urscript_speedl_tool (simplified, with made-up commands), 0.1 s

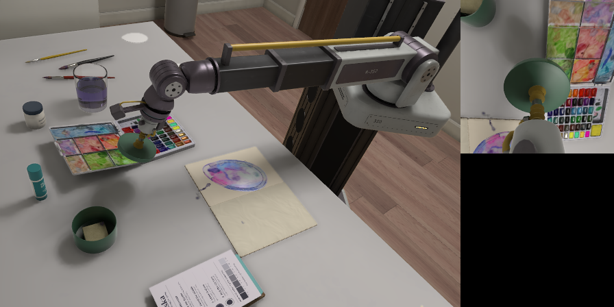R -108 628 650, -30 95 -12, -74 -15 65, 0. Camera 1583, 13 68 72, 98 -18 0

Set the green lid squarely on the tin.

speedl(in_tool([0.211, -0.097, 0.042, 0.14, -0.20, 0.01]), a=5)
rq_move(255)
